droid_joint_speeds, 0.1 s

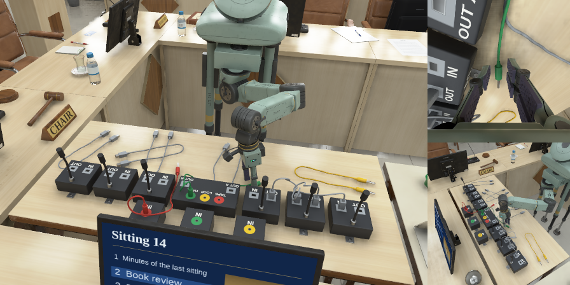R joints -52 109 82 78 78 109 39, 768 138 33, -7 15 -99, -92 -40 1, 29. Torso joints 433. Base. Camera 1645 162 827, -79 -14 -60, -19 98 1

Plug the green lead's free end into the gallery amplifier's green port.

[0.00, 0.01, 0.10, 0.03, -0.04, -0.06, 0.00, 1.00, -0.005, 0.000, 0.000, 0.00]
